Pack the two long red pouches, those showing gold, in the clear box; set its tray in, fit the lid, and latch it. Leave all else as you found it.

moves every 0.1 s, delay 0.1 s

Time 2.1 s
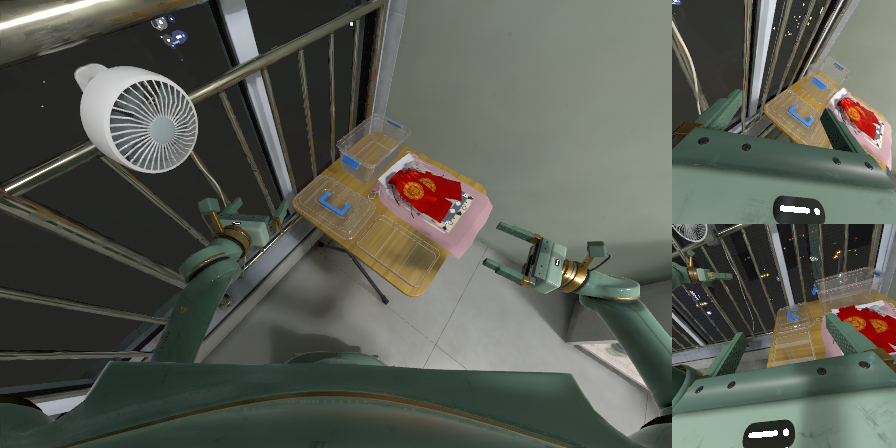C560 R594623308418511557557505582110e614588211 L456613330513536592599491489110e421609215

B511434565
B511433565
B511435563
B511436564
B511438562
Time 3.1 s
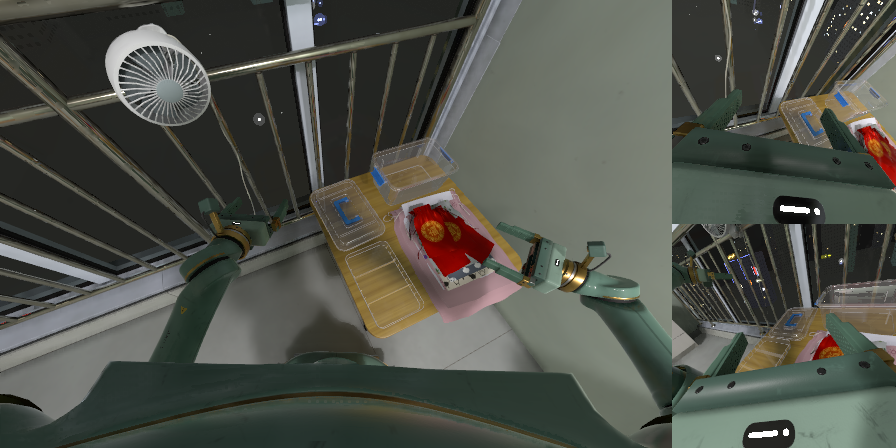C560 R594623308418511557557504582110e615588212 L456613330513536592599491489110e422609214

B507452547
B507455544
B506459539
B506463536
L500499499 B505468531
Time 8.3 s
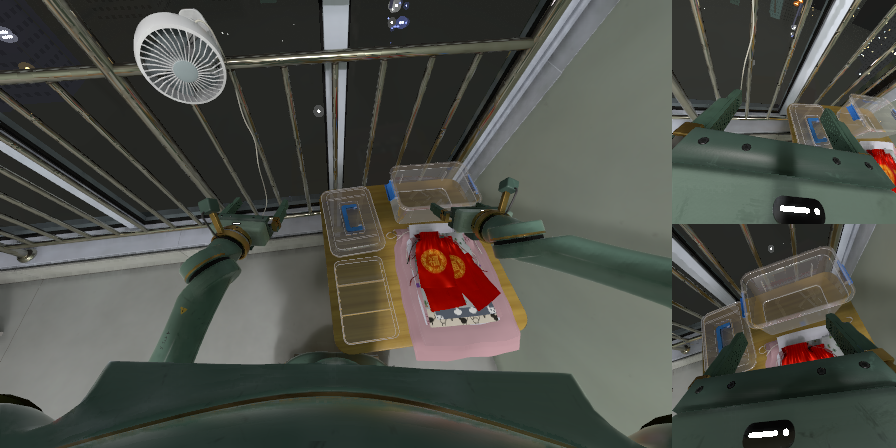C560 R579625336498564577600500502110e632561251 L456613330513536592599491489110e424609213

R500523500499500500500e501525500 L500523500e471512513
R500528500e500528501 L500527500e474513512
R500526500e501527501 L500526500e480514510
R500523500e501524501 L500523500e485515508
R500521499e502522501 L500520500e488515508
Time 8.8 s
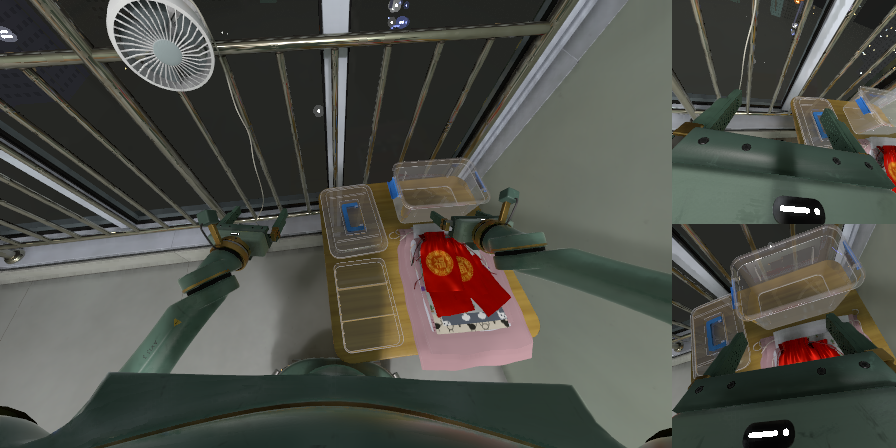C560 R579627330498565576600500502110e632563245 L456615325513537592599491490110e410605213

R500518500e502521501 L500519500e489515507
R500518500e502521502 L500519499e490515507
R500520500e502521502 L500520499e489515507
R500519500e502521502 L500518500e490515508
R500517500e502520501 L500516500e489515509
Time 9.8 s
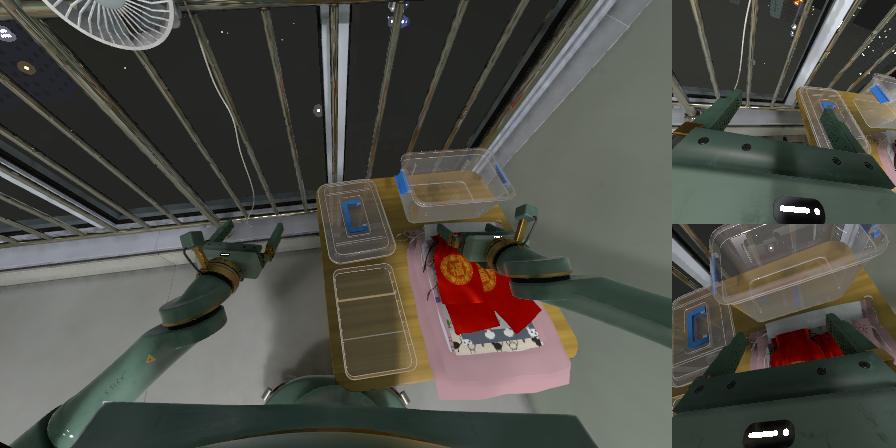C560 R579622318498565576600500502110e634561235 L456610313513536592599491489110e399598209

hold
R500506501500499500497
R500512502500499500490 L500500500
R500520503500498500500
R500525503501498500495
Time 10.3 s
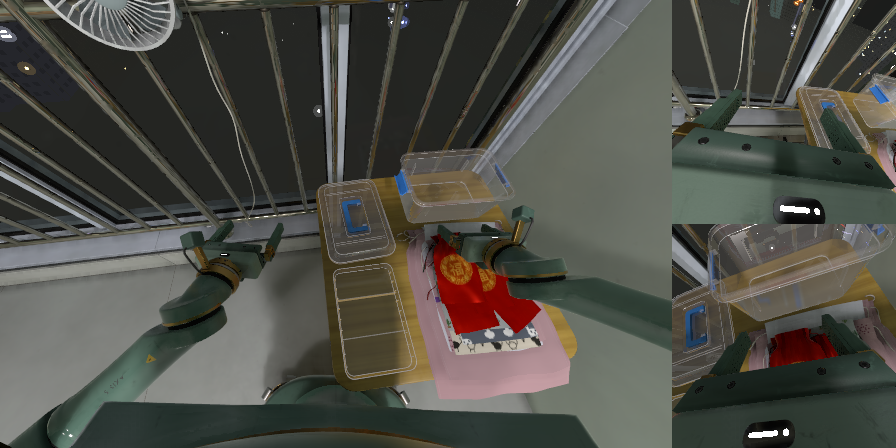C560 R579625319497565576600500503100e633563235 L456610313513536592599491489110e399598209

R500526503501498500500
R501525503
R501521503
R500518503
R500515502
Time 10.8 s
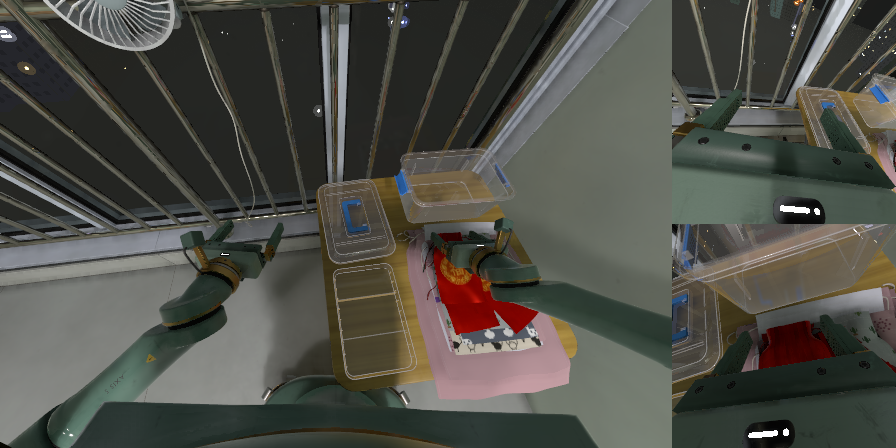C560 R579638321495564577600500506095e630570235 L456610313513536592599491489110e399598209

R500512501
R500506500
hold
R500500499
R500500499500500500460
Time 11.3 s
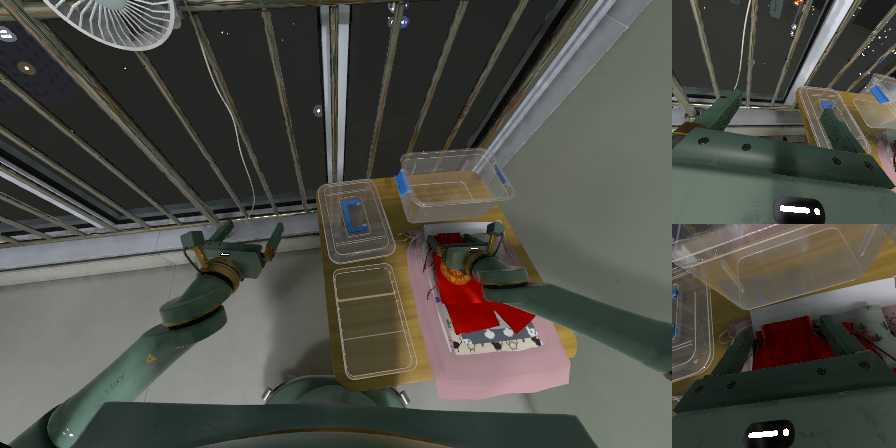C560 R579644322495564577600500506095e628573236 L456610313513536592599491489110e399598209

R500499500500500500460
R500499500500500500460
R500499500500500500490
R500499500500500500490
R500499500500500500490
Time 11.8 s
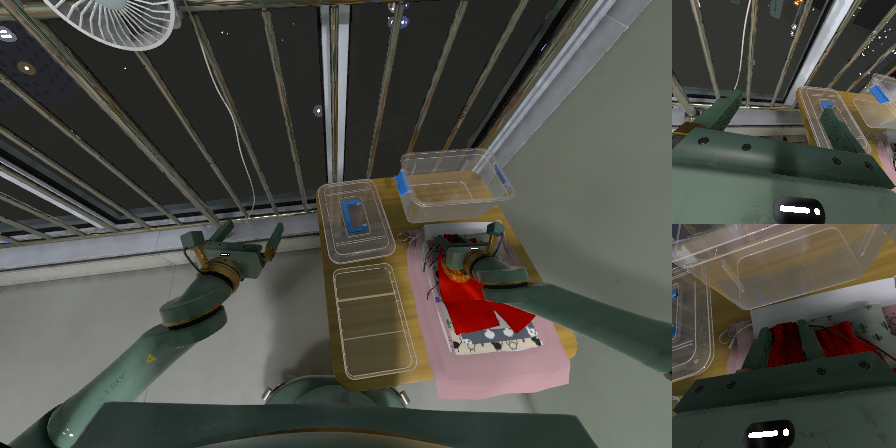C560 R579643322495564577600500506045e628573236 L456610313513536592599491489110e399598209

R500500500500500500490
R500500499500500500490
R500499499500500500490
R500499500500500500490
R500500500500500500490
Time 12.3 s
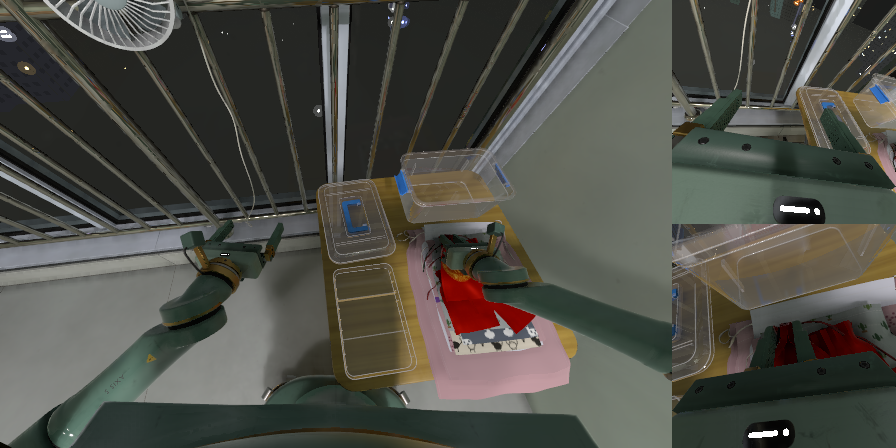C560 R579643321495564577600500506025e628573236 L456610313513536592599491489110e399598209

R500500500500500500492
R500500500500500500493
hold
hold
R500499499
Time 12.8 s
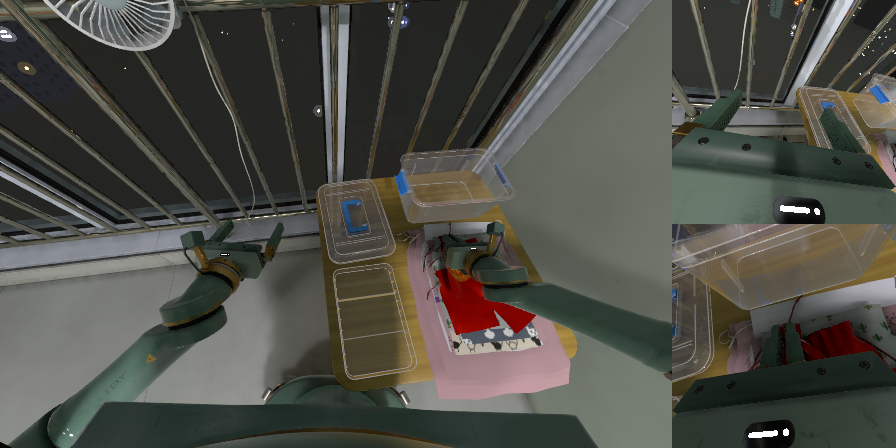C560 R579644322495564577600500506007e628573236 L456610313513536592599491489110e399598209

hold
hold
hold
hold
hold
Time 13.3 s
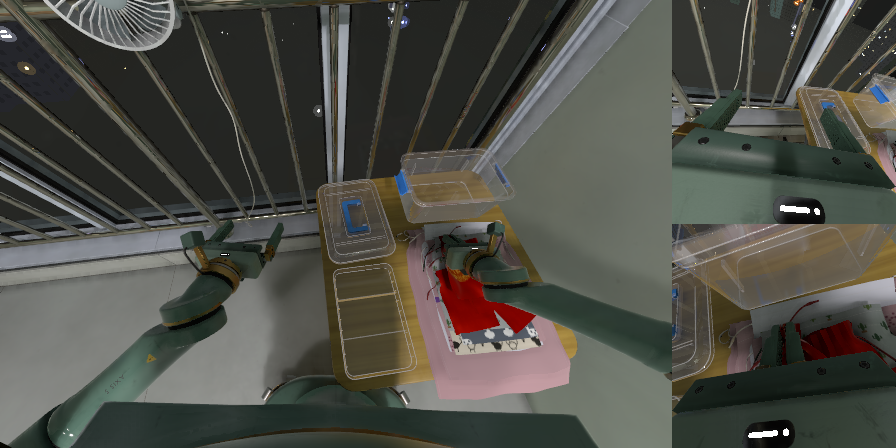C560 R579643321495564577600500506007e628573236 L456610313513536592599491489110e399598209

hold
hold
hold
hold
hold
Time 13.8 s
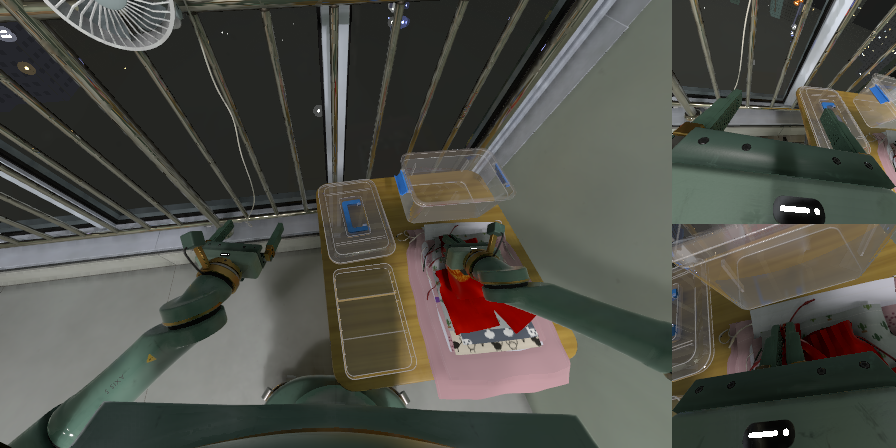C560 R579643321495564577600500506007e628573236 L456610313513536592599491489110e399598209

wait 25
R500499500
hold
hold
R500499500
hold
hold
hold
hold
R500491499
R500481499
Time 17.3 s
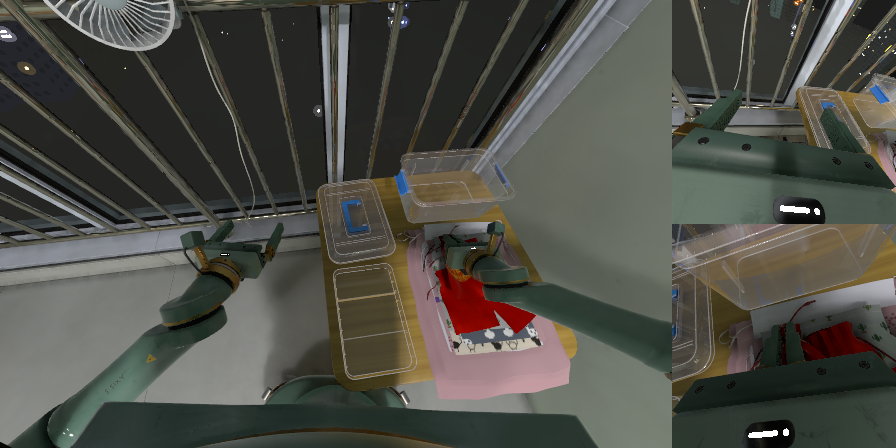C560 R579643321495564577600500506007e628573236 L456610313513536592599491489110e399598209

R500469501499502500500
R500460504497506500500
R500453507496509500500
R500449510495512500500
R502448513495514501500
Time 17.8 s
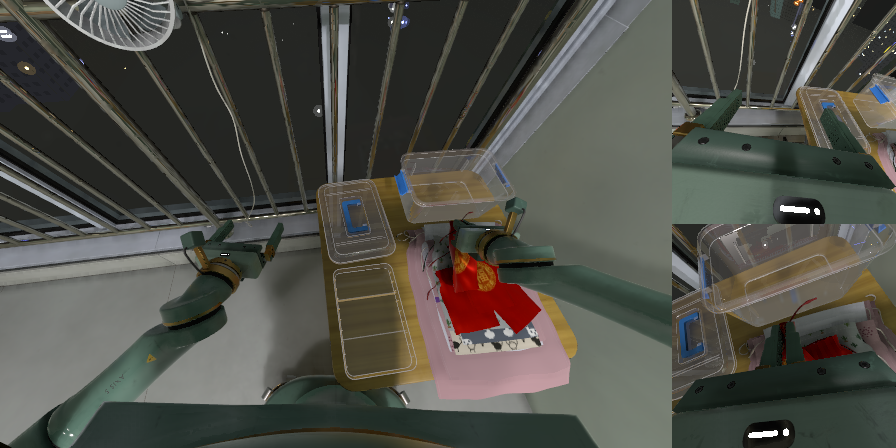C560 R580623324503567574600500496007e632566238 L456610313513536592599491489110e399598209

R504449516495516501500
R507453520496518501500
R509457525497519500500
R510463527498519500500e481505538
R511466527499520501500
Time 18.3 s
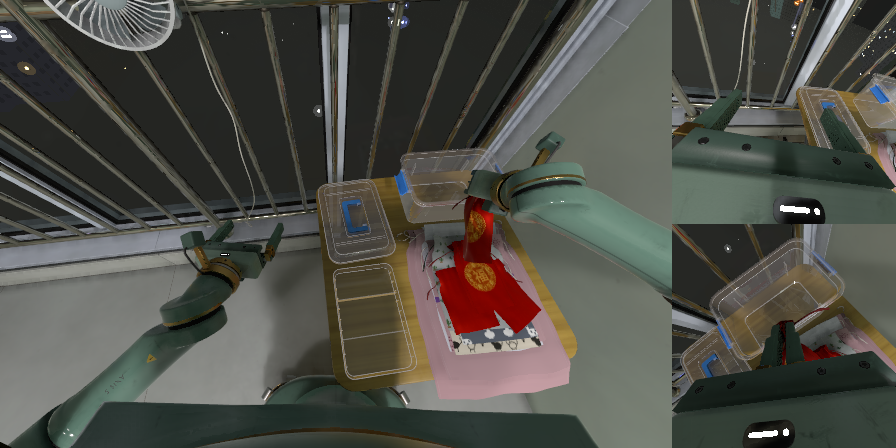C560 R583599334523573565594500466007e627567251 L456610313513536592599491489110e399598209

R511472525499520501500
R510478523498519502500
R510484522498519502500
R511489521498519502500
R510494520498519503500
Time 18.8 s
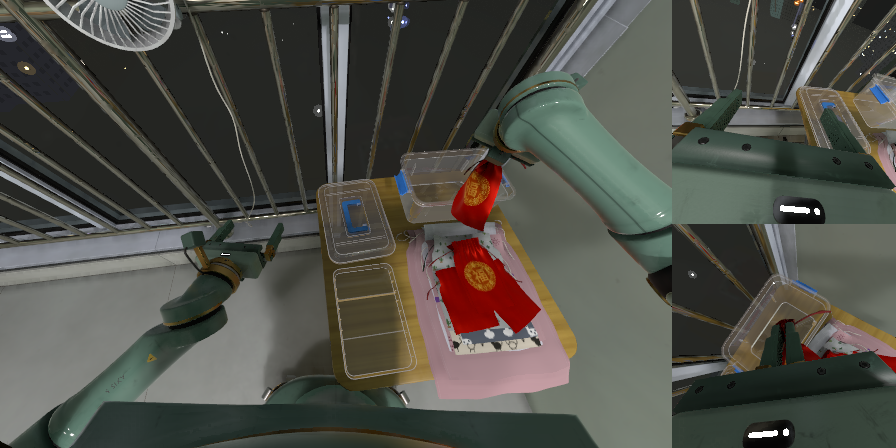C560 R588587347542576550576501435007e615567270 L456611313513536592599491489110e399598209

R510497520499519503500
R509500519499519503500
R509502518498518503500
R509503517498518504500
R509503517499519504500
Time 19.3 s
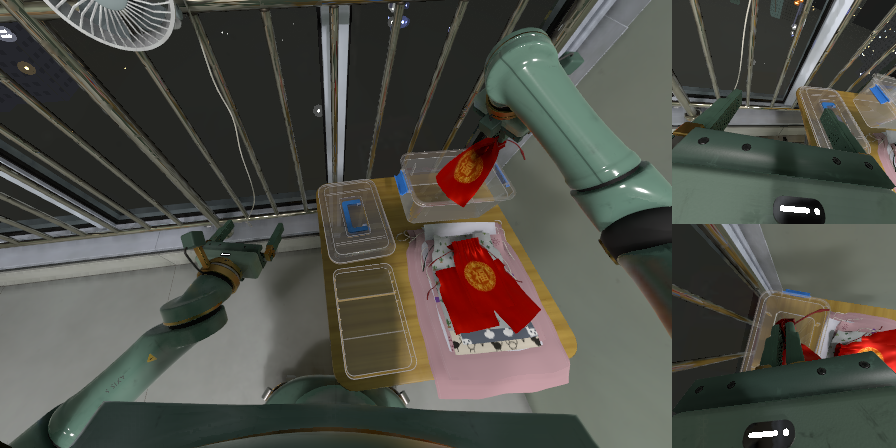C560 R594587358551581530549501413007e604565282 L456611313513536592599491489110e399598209

R508502517499519503500
R508502518499518503500
R507502515499514503500
R505502510499510502500
R503501505500506501500
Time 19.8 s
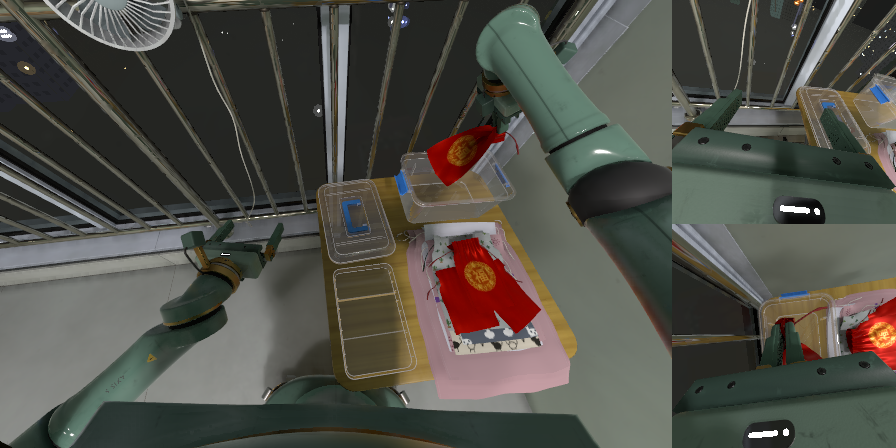C560 R598588367552585510520500402007e591557293 L456611313513536592599491489110e399598209

hold
hold
hold
hold
hold
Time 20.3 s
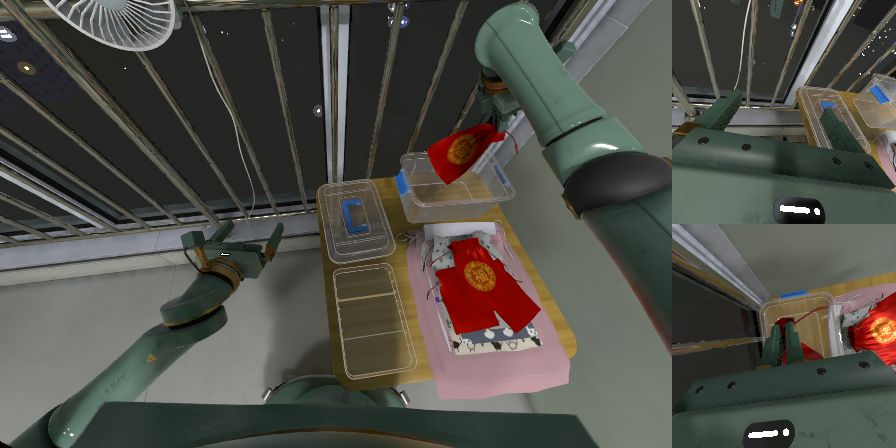C560 R598588368552585509516500401007e588555294 L456611313513536592599491489110e399598209

hold
hold
hold
hold
hold
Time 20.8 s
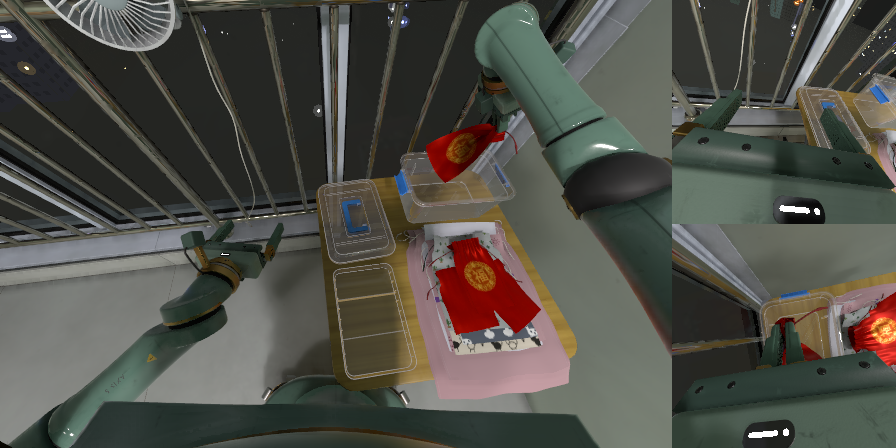C560 R598589368552585509516500401007e588555294 L456611313513536592599491489110e399598209

hold
hold
hold
hold
R500500499
R501506499
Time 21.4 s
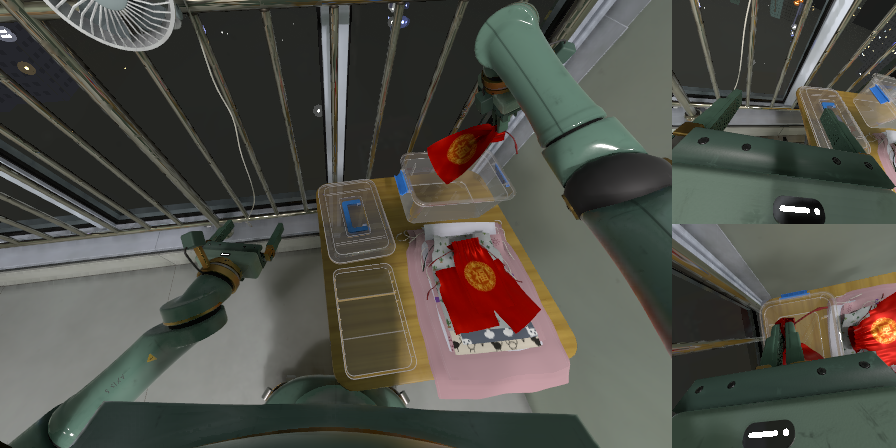C560 R598589368552585509516500401007e588555294 L456611313513536592599491489110e399598209

R502515499
R503527499
R503537499
R504545498
R504550496
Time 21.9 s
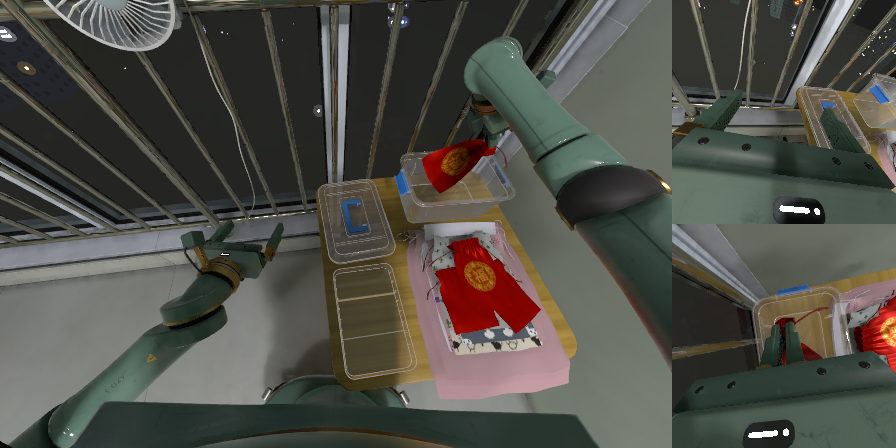C560 R599602367552585508516500401007e589559293 L456611313513536592599491489110e399598209

R504551494
R503550493
R502548493
R502543494
R502538496
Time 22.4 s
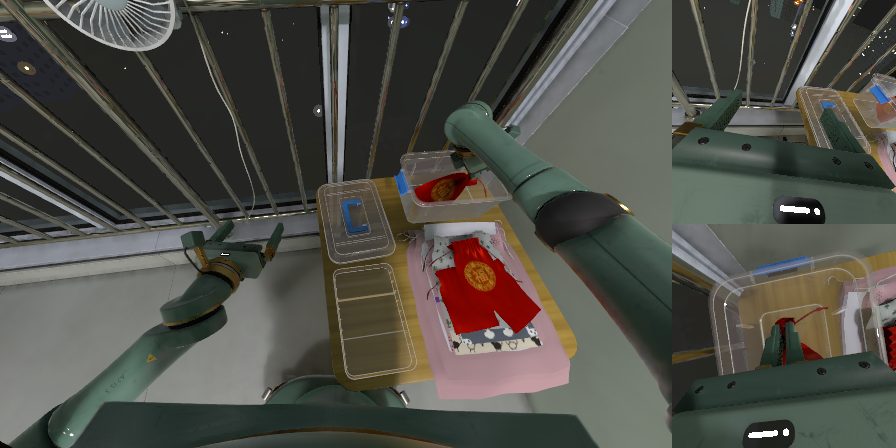C560 R601629364553585508516500401007e586568290 L456611313513536592599491489110e399598209

R502533498
R502525499
R501516499501500500540
R500507500501500500540
R500501500500500500527
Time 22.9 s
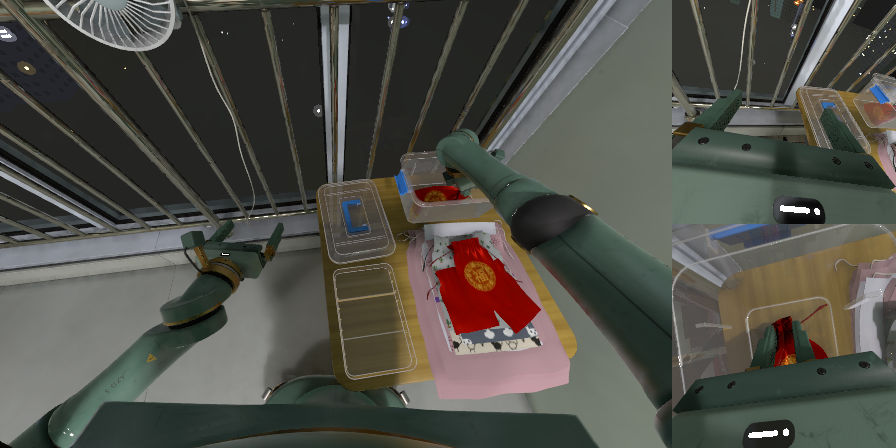C560 R602643363553585509516500401039e579571290 L456611313513536592599491489110e399598209

R500498500
R499497500
hold
hold
hold
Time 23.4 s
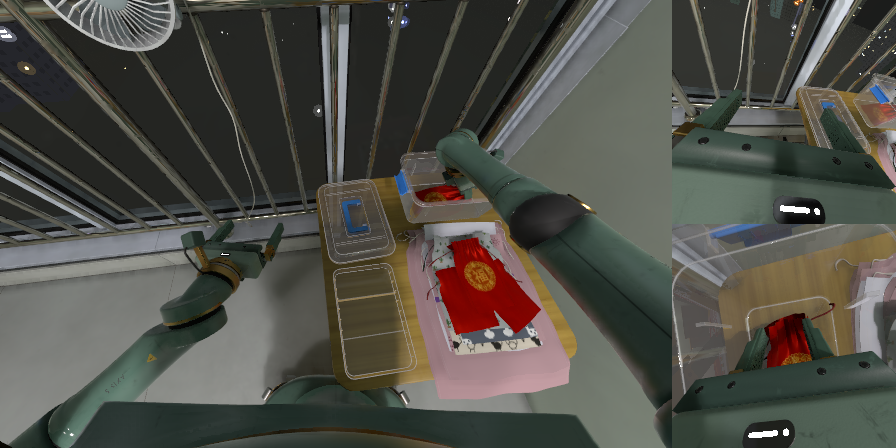C560 R602643363553585509516500401050e578571291 L456611313513536592599491489110e399598209

hold
hold
R500498499
hold
hold
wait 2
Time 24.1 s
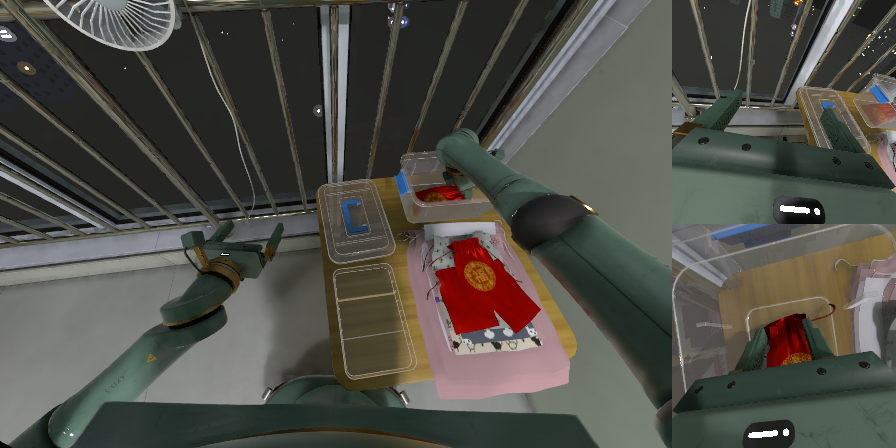C560 R602642363553585509516500401050e579571290 L456611313513536592599491489110e399598209

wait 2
R500492500
R500483499
R500472498
R499463497e525495494
R499455497e523491496
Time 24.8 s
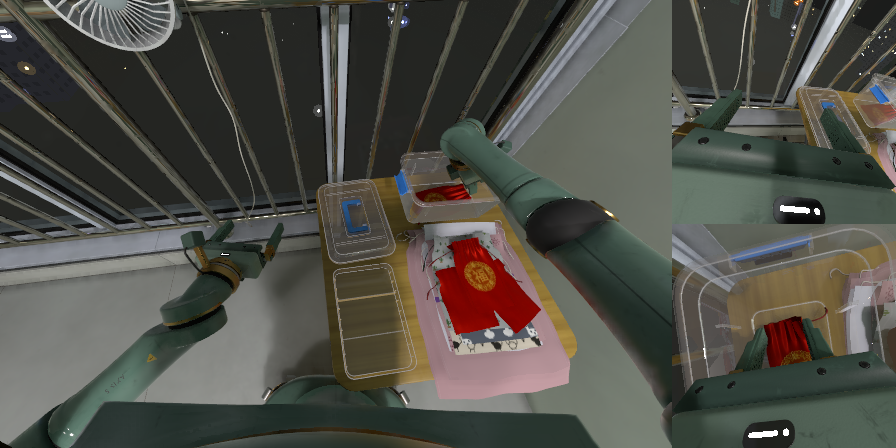C560 R602634363552585509516500401050e584571289 L456611313513536592599491489110e399598209

R499450497500499500500
R498451494500497500500
R498457489500495499507
R497472483501490498500
R496486477502485497506
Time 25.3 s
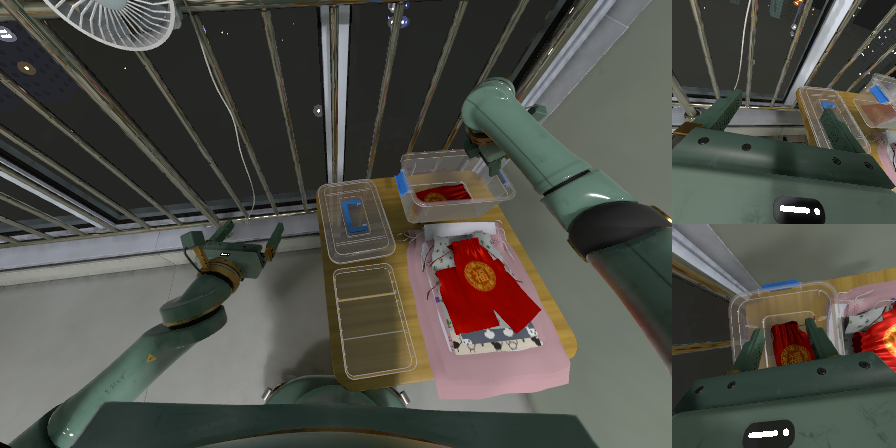C560 R601610359552584514523502403057e597568285 L456611313513536592599491489110e399598209

R496494475502483496500
R496497475502483496505
R495499475502483497500
R495500475502482497505
R495500476502482497500
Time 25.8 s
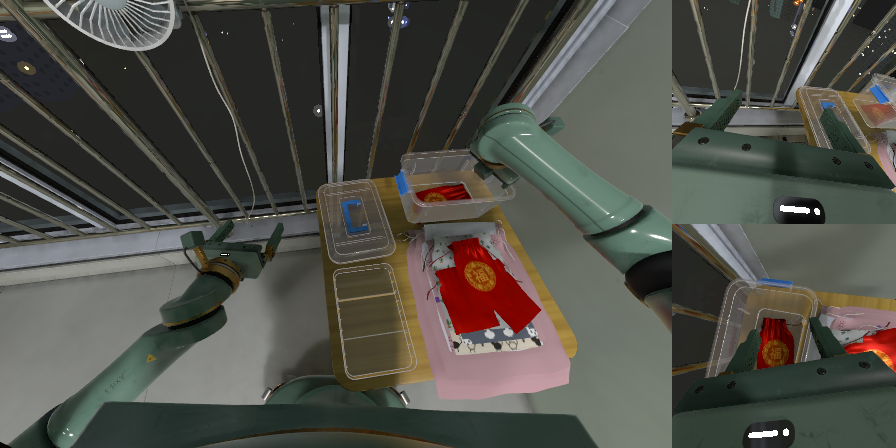C560 R599607346550579535552504415074e612571271 L456610313513536592599491489110e399598209

R495499475502483497506
R495499475502483497500
R494499476502482497505
R494499476502482497500
R494499475502483496505
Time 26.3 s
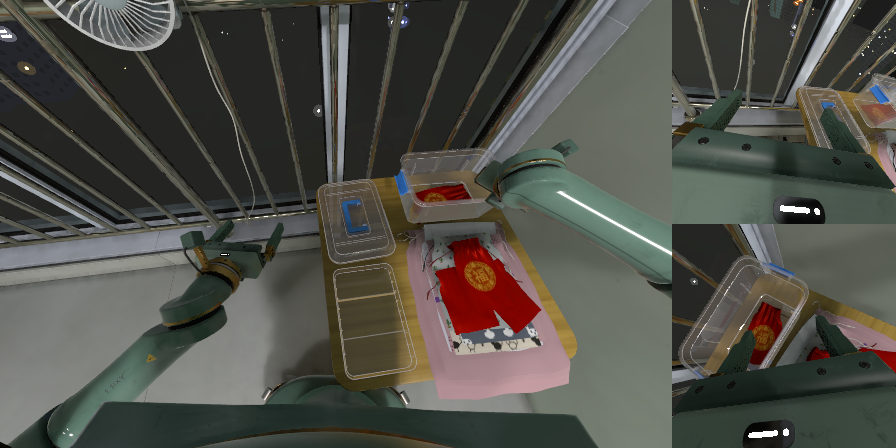C560 R596606333540574553578504437084e625567255 L456611313513536592599491489110e399598209

R494501475502483497500
R495503477502482497504
R496506480502482498500
R496511482502482498500
R496516485503483498500
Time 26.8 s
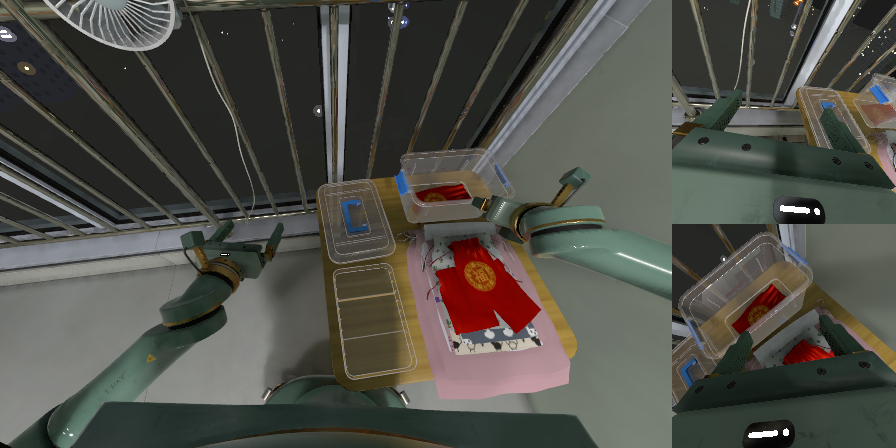C560 R593608321524570567594501465093e635557241 L456610313513536592599491489110e399598209

R497520487503483499500
R499524490502482500500
R500528493502481500500
R500530494503482500500
R500529494503483500500
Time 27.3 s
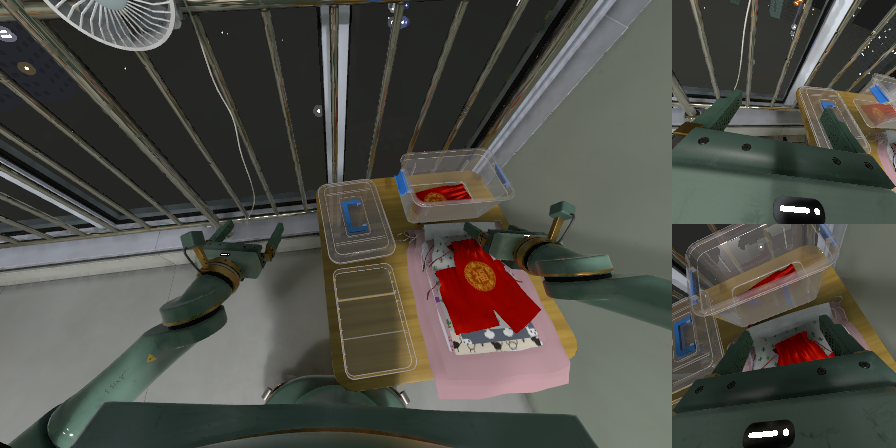C560 R592621316501566575600500498093e638549232 L456610313513536592599491489110e399598209

R500524495502486500500
R500518496501490500500
R500509498
R500502499500499500500
hold
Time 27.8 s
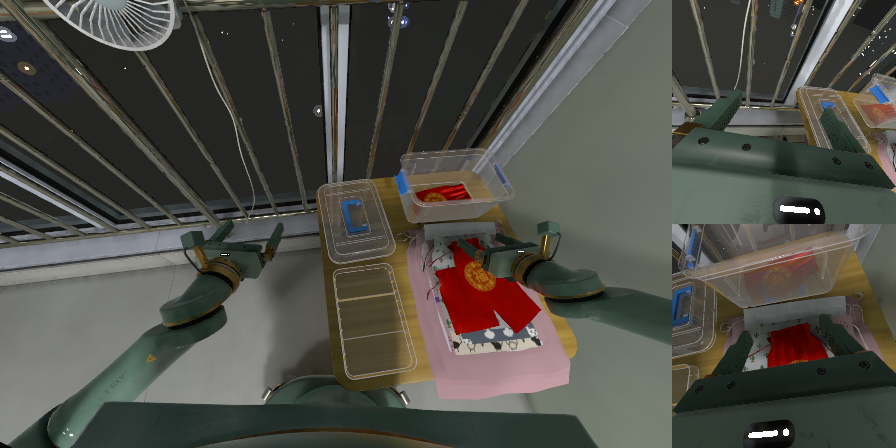C560 R592630314487564576599500517093e638550231 L456610313513536592599491489110e399598209

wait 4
R500499501
hold
hold
hold
R500505502500498500500
R500512505500497500500
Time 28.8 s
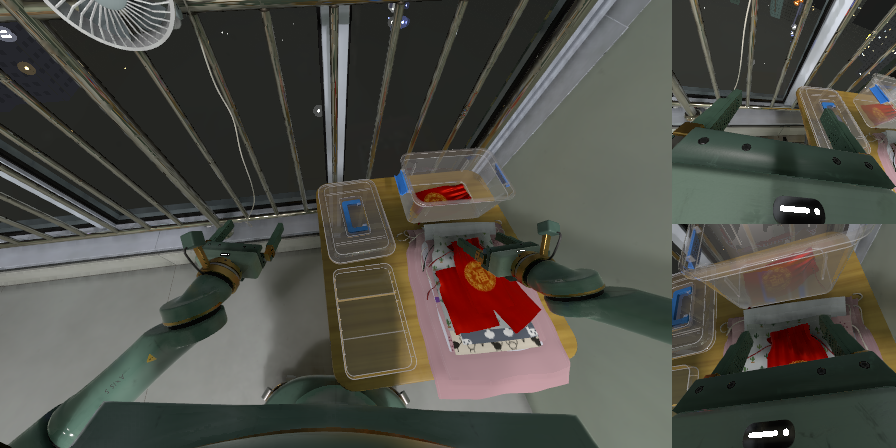C560 R592630314487564576599500516093e638550231 L456610313513536592599491489110e399598209

R500519506500496500500
R500523506500495500500
R499522505
R499519504
R500515502
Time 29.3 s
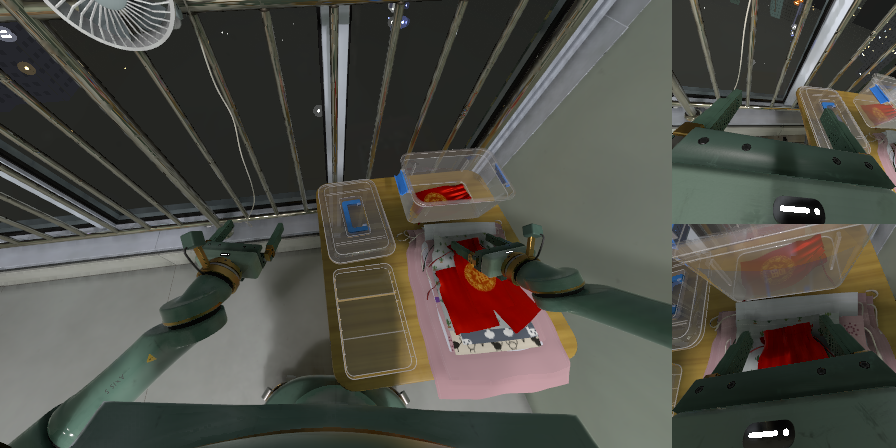C560 R592640317482564575597500523093e636558233 L456610313513536592599491489110e399598209

R500512501
R500507500
hold
hold
R500499500500499500460
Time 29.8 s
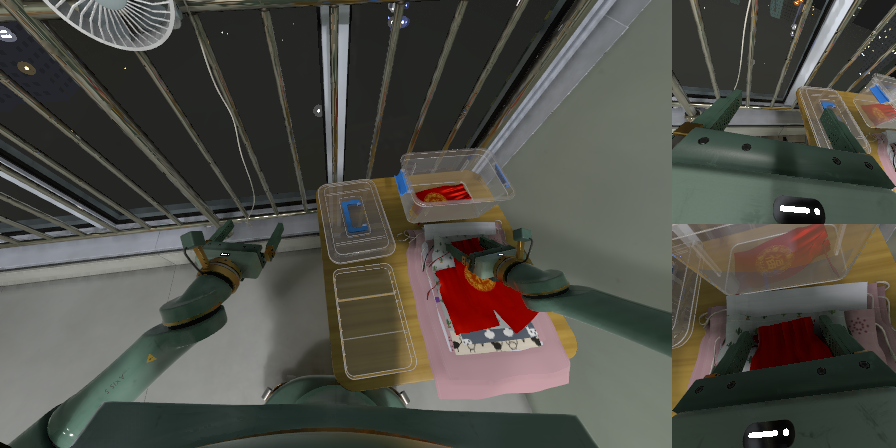C560 R592646318482564575597500523093e634562233 L456610313513536592599491489110e399598209

R500499500500499500460
R500499500500500500490
R499499500500500500490
R499499500500500500490
R500499499500500500490
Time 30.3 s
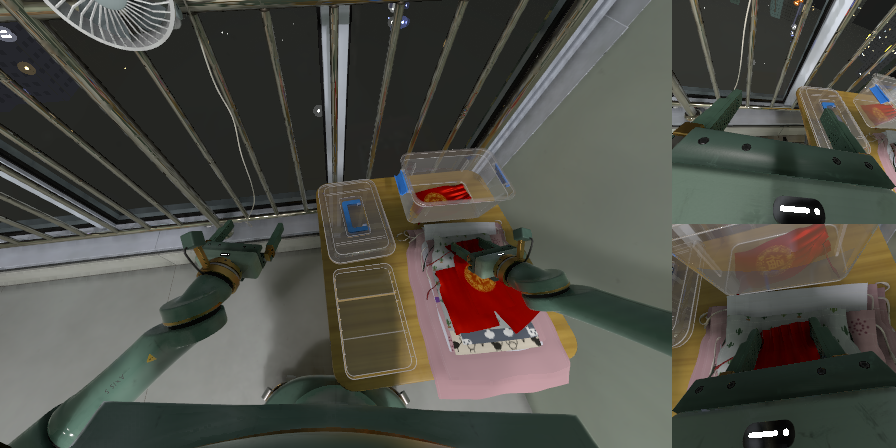C560 R592646318482564574597500524056e634562233 L456610313513536592599491489110e399598209

R500499499501500500490
R500500500501500500490
R500500500500500500490
R500499500500500500490
R500499499500500500490
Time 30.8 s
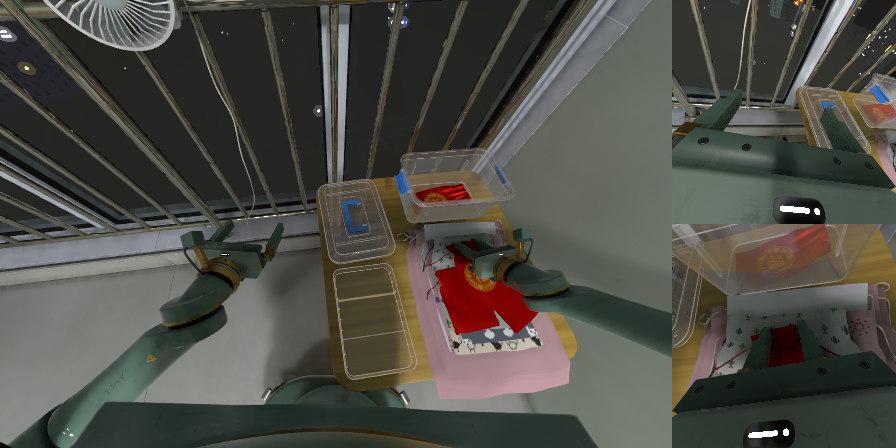C560 R592646318482564575597500524036e634562233 L456610313513536592599491489110e399598209

R500500499500500500490
R500500500500500500490
R500499500500500500491
R500499500500500500492
R500499500500500500495
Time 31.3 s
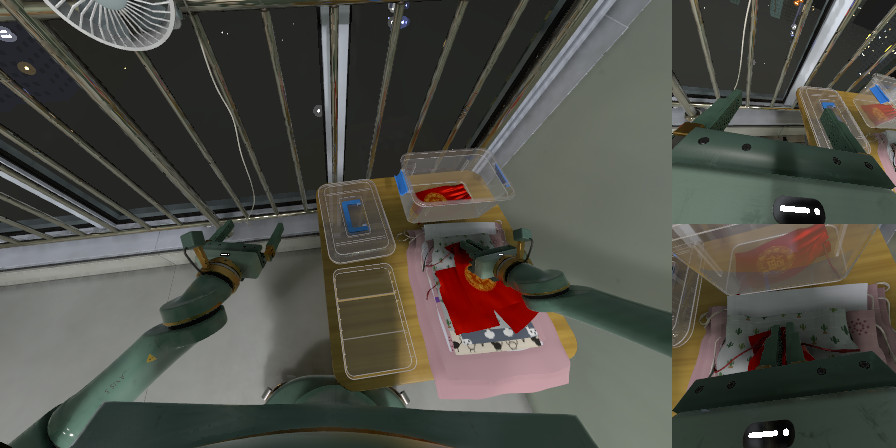C560 R592645318482564575597500524007e634562233 L456610313513536592599491489110e399598209

hold
hold
hold
hold
hold
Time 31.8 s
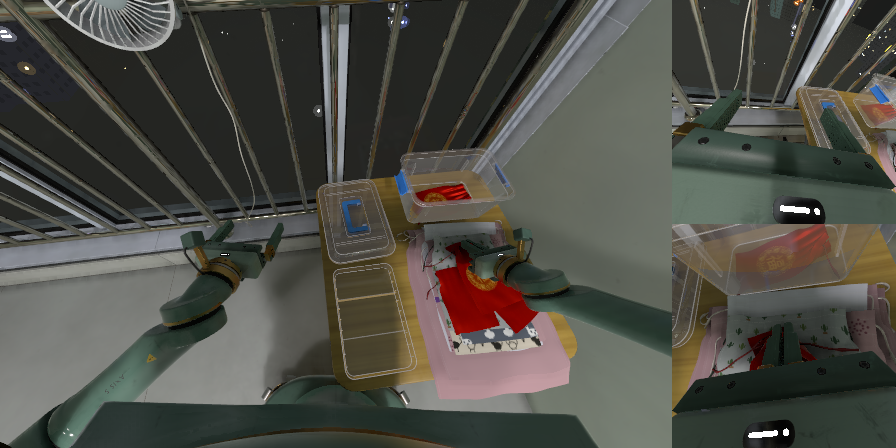C560 R592645318482564575597500524003e634562233 L456610313513536592599491489110e399598209

hold
R500499499
hold
R500499500
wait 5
R500500499
hold
hold
hold
R499492499
R499483499
R500472500499502500500
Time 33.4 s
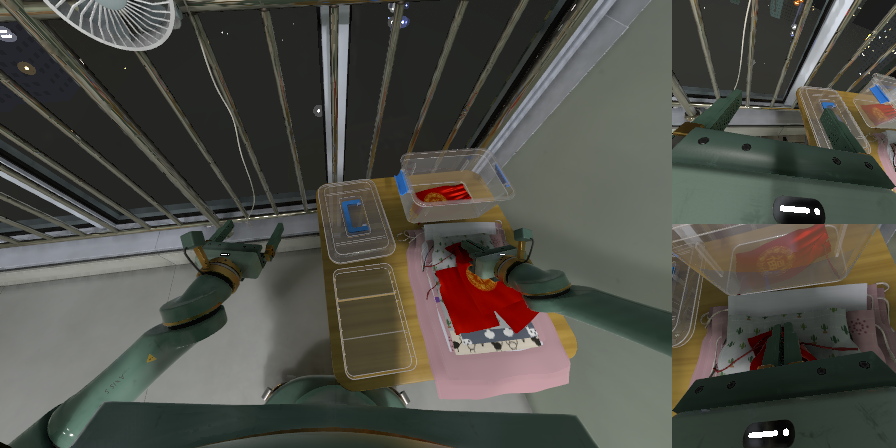C560 R591644318482564575597500524003e634561233 L455610313513536592599491489110e399598209

R500464502499504500500
R500456505497507499500
R499452508496511500500
R498450510495513500500
R498451512495515500500
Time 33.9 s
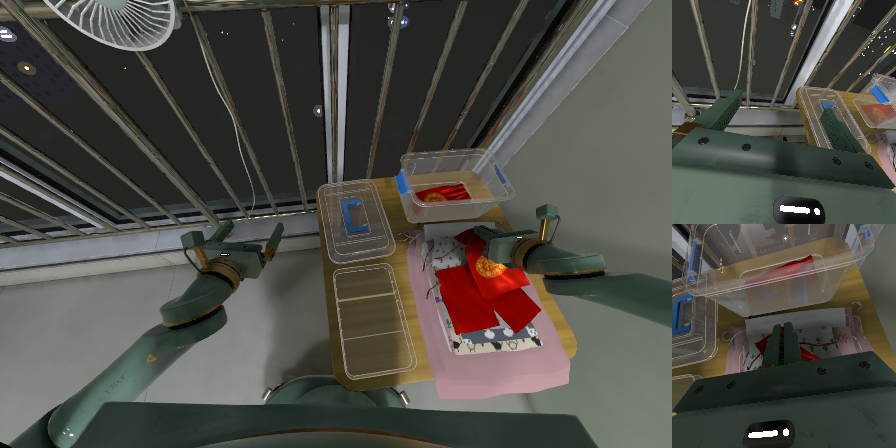C560 R591624320490567574599500513003e638549233 L456610313513536592599491489110e399598209

R497454517495516500500
R496458521496518500500
R496463525498519500500e490516533
R496467527499519500500
R496470528499518500500
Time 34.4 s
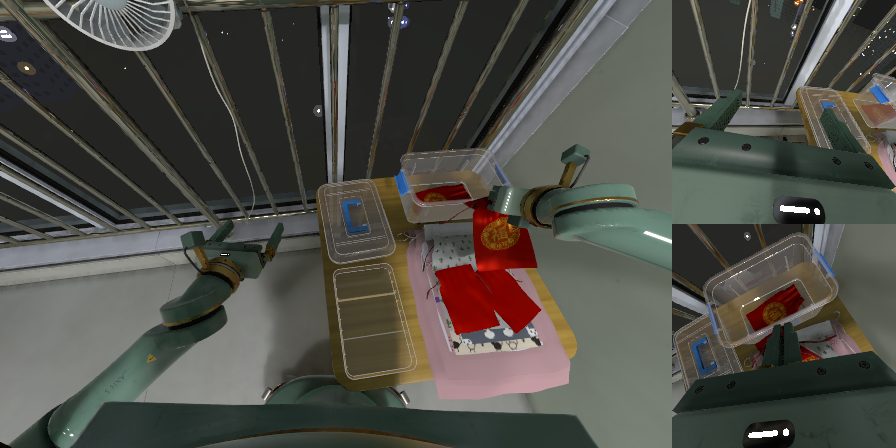C560 R590601329511572568599500483003e636551243 L456610313513536592599491489110e399598209

R497474527499519501500
R499478525499519501500
R500482524499519501500
R502486522499518502500
R504490521498518502500
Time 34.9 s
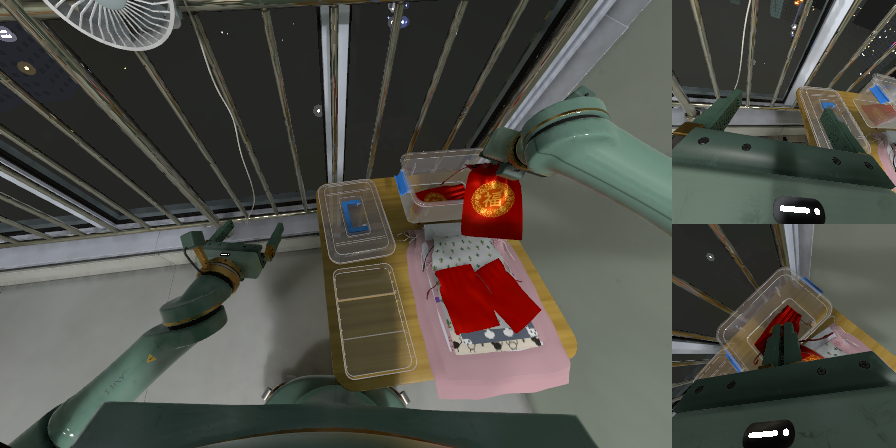C560 R589588343532575558587501451003e625558263 L456610313513536592599491489110e399598209

R506493519498518502500
R506496517499518502500
R507499516499518502500
R507501515498518503500
R507502515498518503500
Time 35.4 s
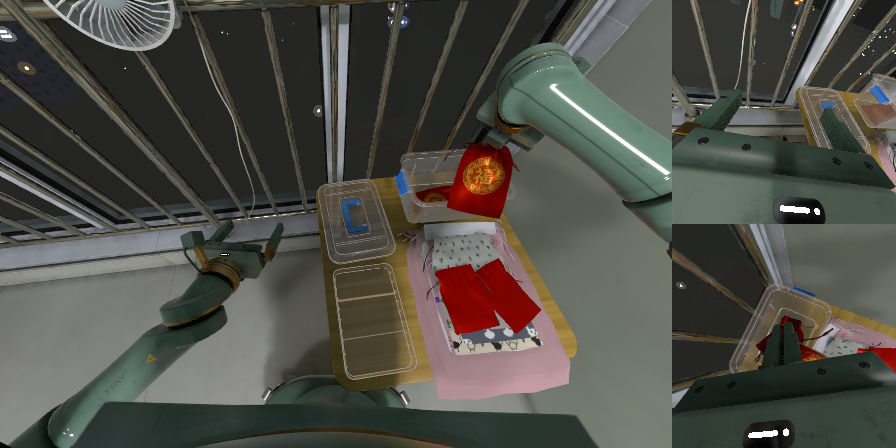C560 R592586354546578542566502425003e614558277 L456610313513536592599491489110e399598209

R508502515499517503500
R508502515499517503500
R507501515499518503500
R507501515499518503500
R507502514499517503500
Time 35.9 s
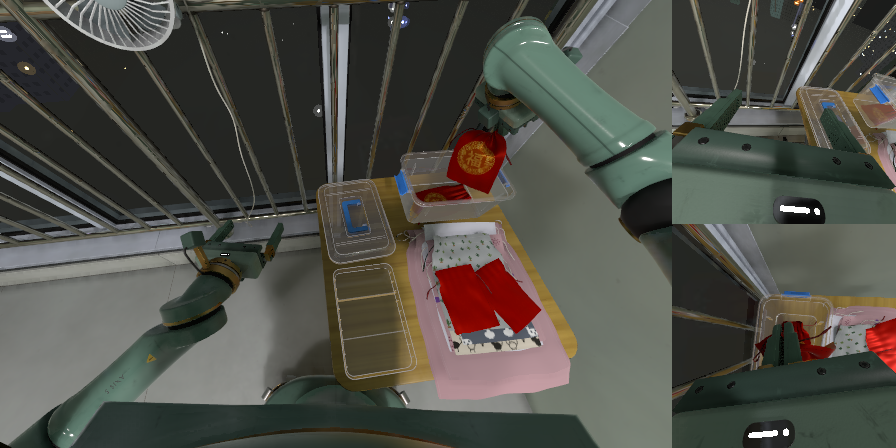C560 R595587362552583522538501407003e602555287 L456610313513536592599491489110e399598209

R505501511499513502500
R503500508500509501500
R502500505500505501500
hold
hold
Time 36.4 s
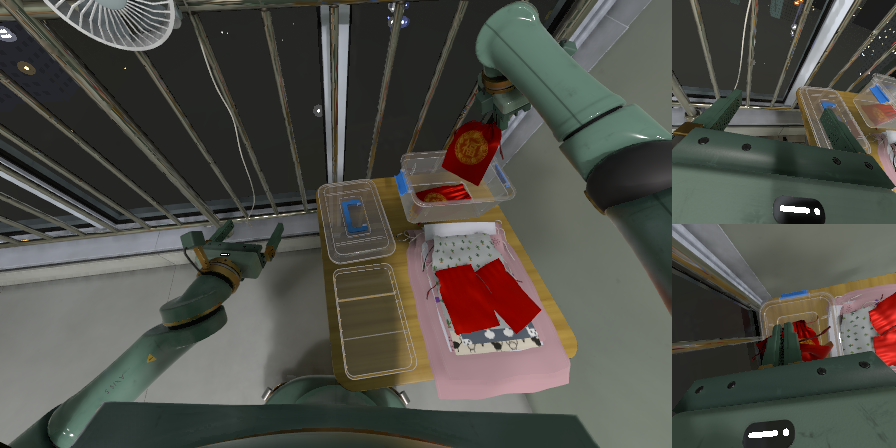C560 R598588367552585509517500401003e591551294 L456610313513536592599491489110e399598209

hold
hold
hold
hold
hold
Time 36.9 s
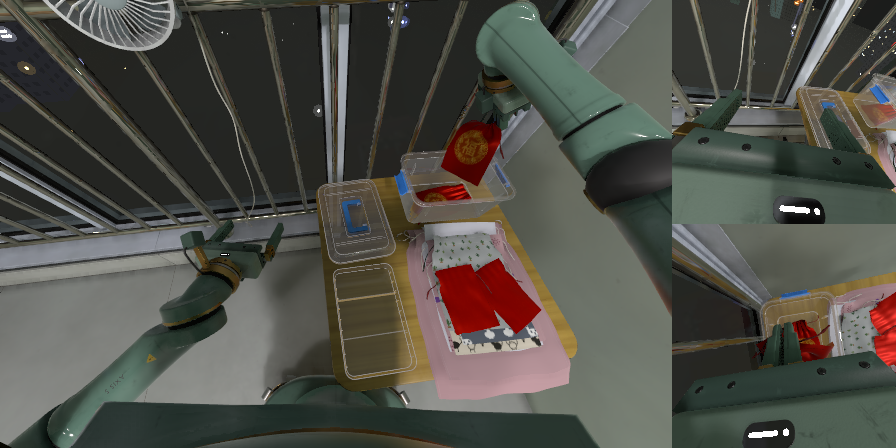C560 R598588368552585509517500401003e591551294 L456610313513536592599491489110e399598209

hold
hold
hold
hold
hold
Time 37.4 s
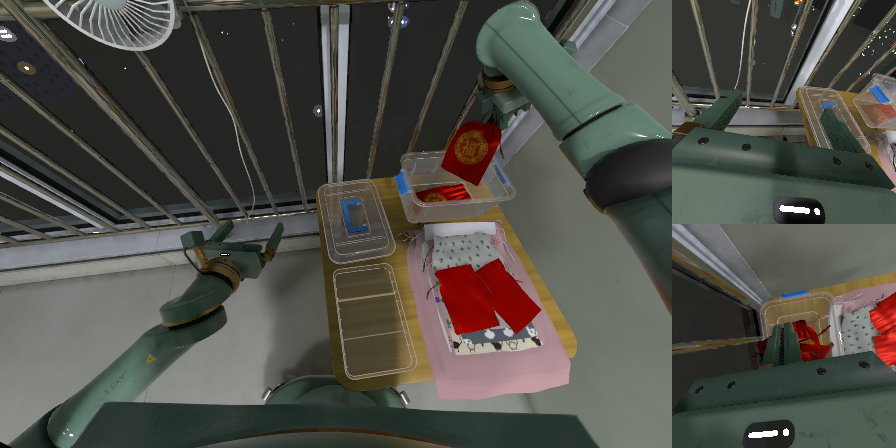C560 R598588368552585509517500401003e591551294 L456610313513536592599491489110e399598209

hold
hold
hold
hold
hold
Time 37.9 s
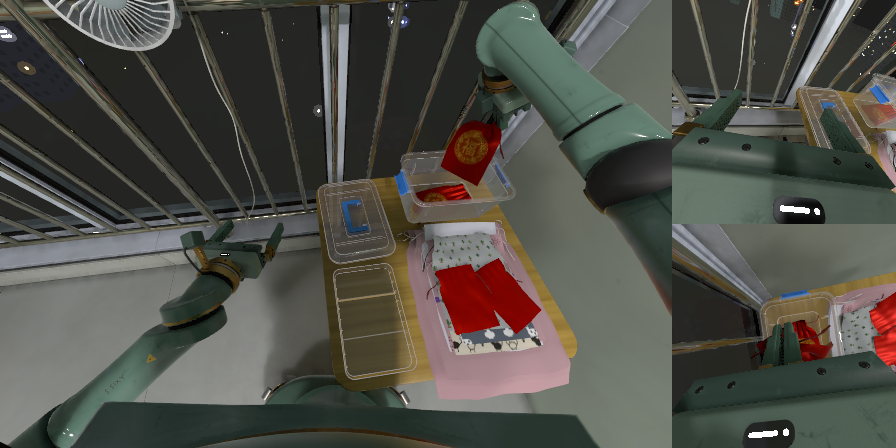C560 R598588368552585509517500401003e591551294 L456610313513536592599491489110e399598209

hold
hold
hold
hold
hold
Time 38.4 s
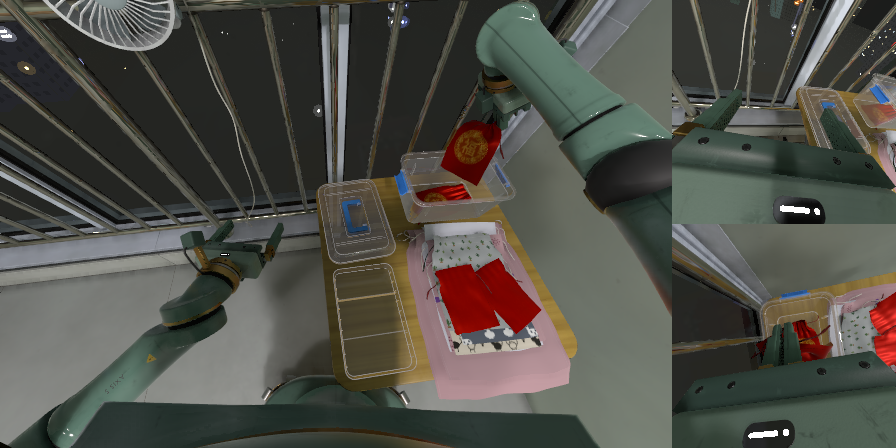C560 R598588368552585509517500401003e591551294 L456610313513536592599491489110e399598209

hold
hold
R496506499501502500500
R492515498503504500500
R486526498505506501500
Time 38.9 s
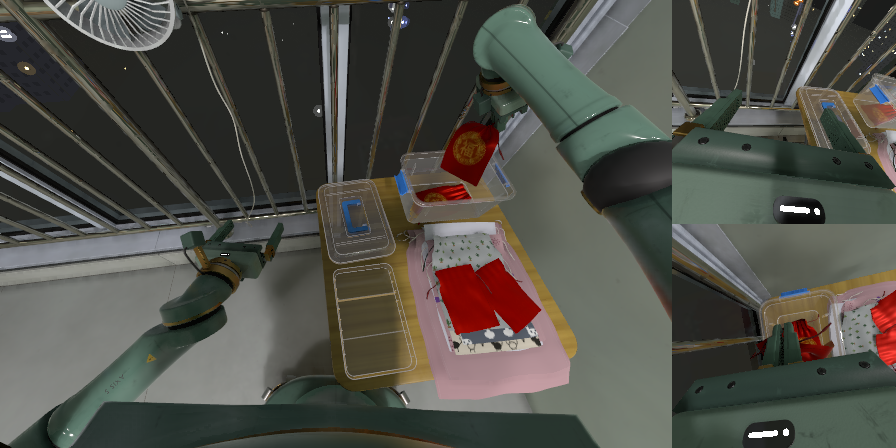C560 R597590367552585509515501401003e591551294 L456610313513536592599491489110e399598209

R481534498506507501500
R480542498507508501500
R483548497507508502500
R496551497505506502500
R509550497503503501500
